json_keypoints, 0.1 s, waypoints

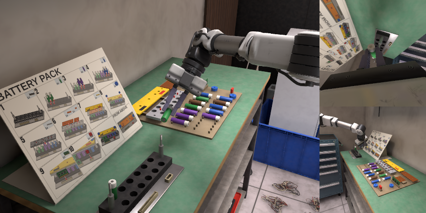R 767 171 144, 30 55 -78, -90 -10 -42, 16. Base. Camera 503 918 557, 33 -83 -45, -93 -37 0
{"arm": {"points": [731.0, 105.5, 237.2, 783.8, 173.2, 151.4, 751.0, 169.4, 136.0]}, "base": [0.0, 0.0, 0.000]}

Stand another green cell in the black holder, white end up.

{"arm": {"points": [733.7, 137.2, 234.7, 782.8, 212.8, 154.2, 761.2, 203.4, 137.4]}, "base": [-0.4, -0.3, 0.000]}
